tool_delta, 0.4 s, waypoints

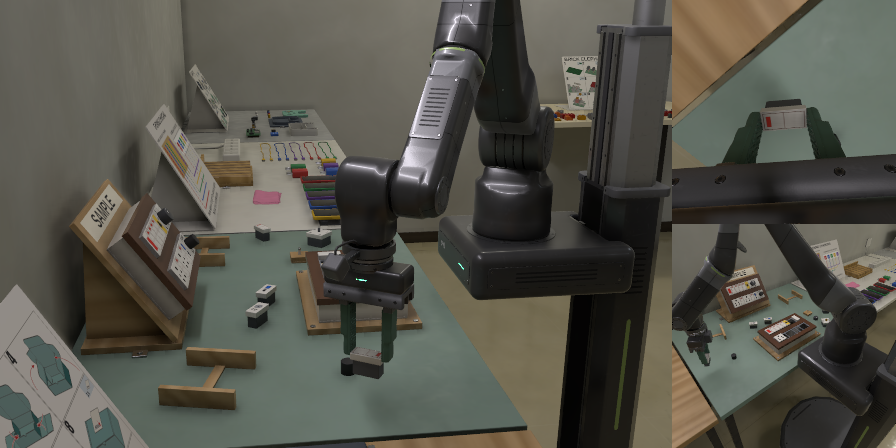R 41 446 903, 0 100 0, -90 0 43, 44. Base. Camera 544, 0 29 96, 100 1 0

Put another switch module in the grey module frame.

R398539485499500591490 B500500500
